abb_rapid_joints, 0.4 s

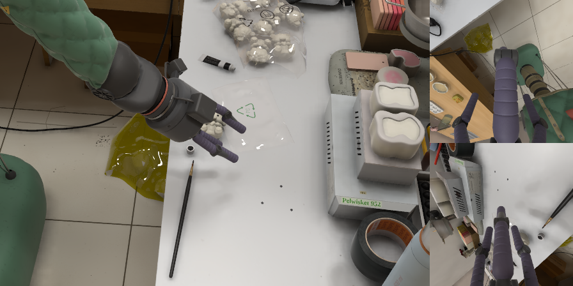R joints 11 52 27 75 0 -20 31, 723 -183 78, 71 11 -70, -51 -60 -61, 44. L joints -7 31 14 108 -35 36 38, 479 123 210, 0 0 -100, 0 -100 0, 102. Torso joints 243. Camera 668 -798 838, 3 63 -78, 100 3 7
T_ROB_R: MoveAbsJ [10.6,52.4,26.6,74.8,0.3,-20.0,30.9], vmax, fine, tool0;
T_ROB_R: g_MoveTo 44.3;
T_ROB_L: MoveAbsJ [-7.1,30.6,13.5,107.8,-35.5,36.0,37.5], vmax, fine, tool0;
T_ROB_L: g_MoveTo 102.0;
Set_torso [243.2];

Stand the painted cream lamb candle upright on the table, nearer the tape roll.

T_ROB_R: MoveAbsJ [8.6,58.6,11.4,78.3,12.1,-1.8,11.3], vmax, fine, tool0;
T_ROB_R: g_MoveTo 73.7;
